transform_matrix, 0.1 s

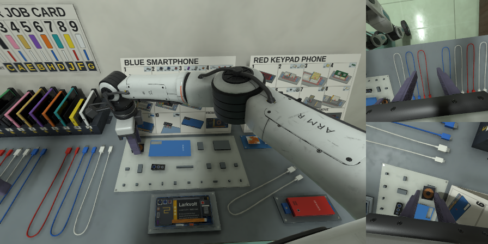R 533 52 31, -1 -1 -100, 99 -10 -1, 43. L 397 365 165, 0 0 -100, 20 98 0, 60. Base. Camera 147 -21 531, 66 -18 -73, -26 -97 0
right matrix: 0.103 0.995 -0.009 0.533 0.995 -0.103 -0.008 0.052 -0.009 -0.008 -1.000 0.031; gripper: 0.043
left matrix: -0.980 0.198 -0.002 0.397 0.198 0.980 0.000 0.365 0.002 0.000 -1.000 0.165; gripper: 0.060
base: 0.000 0.000 0.000

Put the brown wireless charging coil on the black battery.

right matrix: 0.160 0.987 -0.001 0.537 0.987 -0.160 -0.010 0.052 -0.010 0.001 -1.000 0.029
left matrix: -0.980 0.198 -0.002 0.397 0.198 0.980 -0.001 0.364 0.002 -0.001 -1.000 0.165
